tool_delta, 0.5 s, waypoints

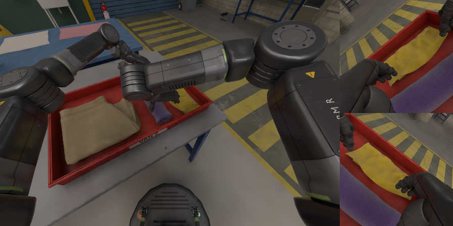R -34 386 336, -10 99 12, 75 0 66, 90, tips 15 -6 124, 21 99 126, 4 99 125, -13 99 122, -28 99 105. L -125 389 496, 5 99 -14, -95 0 -32, 91, tips 15 6 124, 21 -99 126, 4 -99 125, -13 -100 122, -27 -98 106. Base. Head 0 46. Camera 481, 0 80 60, 100 0 0

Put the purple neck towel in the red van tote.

R475519433502500482499t500500500i500500500m500500500r500500500l500500501 L518510440503501482499t500500500i500500500m500500500r500501500l500498499 B500500500
